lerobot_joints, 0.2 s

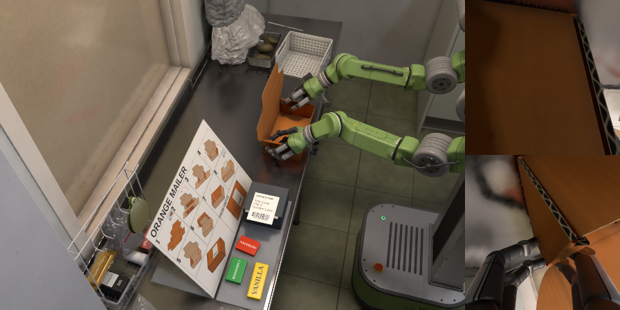R joints -3 -35 74 58 31 -57 -67, 605 -117 857, 73 24 -64, 1 93 36, 5, tips 18 -12 143, 18 10 142, -18 17 148, -18 -2 139. L joints -19 -32 77 43 -15 -49 -41, 618 96 830, 79 6 -61, -7 100 0, 3, tips 18 10 143, 18 -9 141, -18 -10 142, -18 9 143. Torso joints 679. Base. Camera 389 1117 1998, 23 -62 -75, -96 -29 -5
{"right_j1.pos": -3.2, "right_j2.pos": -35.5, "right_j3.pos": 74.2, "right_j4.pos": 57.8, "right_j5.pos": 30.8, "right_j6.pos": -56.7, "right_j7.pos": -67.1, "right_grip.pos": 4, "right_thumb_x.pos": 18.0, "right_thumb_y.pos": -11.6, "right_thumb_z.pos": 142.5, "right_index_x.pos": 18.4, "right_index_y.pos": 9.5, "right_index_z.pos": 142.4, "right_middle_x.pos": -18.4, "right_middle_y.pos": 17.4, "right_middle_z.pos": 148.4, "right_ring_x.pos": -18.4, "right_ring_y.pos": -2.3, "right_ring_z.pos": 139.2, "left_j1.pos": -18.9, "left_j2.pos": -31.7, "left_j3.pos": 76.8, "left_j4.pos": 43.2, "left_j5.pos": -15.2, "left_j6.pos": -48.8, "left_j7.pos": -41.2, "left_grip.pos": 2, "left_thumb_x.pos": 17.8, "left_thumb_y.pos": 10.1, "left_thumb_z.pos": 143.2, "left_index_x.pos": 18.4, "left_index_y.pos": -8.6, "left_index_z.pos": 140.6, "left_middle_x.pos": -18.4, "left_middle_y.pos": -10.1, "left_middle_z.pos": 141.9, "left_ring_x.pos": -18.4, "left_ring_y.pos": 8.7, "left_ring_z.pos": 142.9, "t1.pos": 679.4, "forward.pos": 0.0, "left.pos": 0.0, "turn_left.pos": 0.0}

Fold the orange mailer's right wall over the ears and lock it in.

{"right_j1.pos": -7.4, "right_j2.pos": -35.0, "right_j3.pos": 75.2, "right_j4.pos": 57.1, "right_j5.pos": 19.5, "right_j6.pos": -58.1, "right_j7.pos": -60.0, "right_grip.pos": 0, "right_thumb_x.pos": 18.0, "right_thumb_y.pos": -3.6, "right_thumb_z.pos": 138.5, "right_index_x.pos": 18.4, "right_index_y.pos": -0.5, "right_index_z.pos": 136.4, "right_middle_x.pos": -18.4, "right_middle_y.pos": -17.6, "right_middle_z.pos": 129.4, "right_ring_x.pos": -18.4, "right_ring_y.pos": 3.7, "right_ring_z.pos": 136.2, "left_j1.pos": -18.1, "left_j2.pos": -31.4, "left_j3.pos": 75.7, "left_j4.pos": 42.4, "left_j5.pos": -15.3, "left_j6.pos": -48.0, "left_j7.pos": -41.8, "left_grip.pos": 0, "left_thumb_x.pos": 18.5, "left_thumb_y.pos": -11.1, "left_thumb_z.pos": 130.4, "left_index_x.pos": 18.4, "left_index_y.pos": 17.8, "left_index_z.pos": 125.6, "left_middle_x.pos": -18.4, "left_middle_y.pos": 22.2, "left_middle_z.pos": 122.4, "left_ring_x.pos": -18.4, "left_ring_y.pos": -23.1, "left_ring_z.pos": 121.0, "t1.pos": 679.0, "forward.pos": 0.0, "left.pos": 0.0, "turn_left.pos": 0.0}
